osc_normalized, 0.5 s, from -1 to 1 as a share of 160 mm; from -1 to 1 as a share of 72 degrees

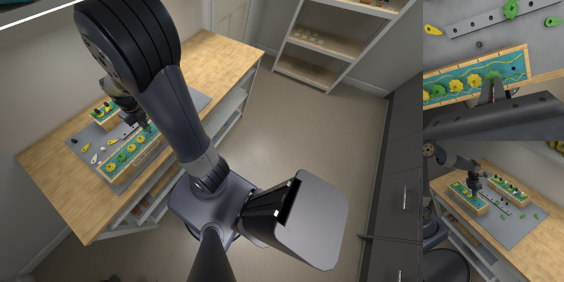R 440 -28 135, 0 0 -100, 0 -100 0, 7. Base. Camera -23 100 674, 27 -39 -88, -82 -57 0

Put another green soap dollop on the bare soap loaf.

[-0.012, -0.004, -0.008, 0.000, 0.000, 0.000, 0.89, 0.000, 0.000, 0.000]
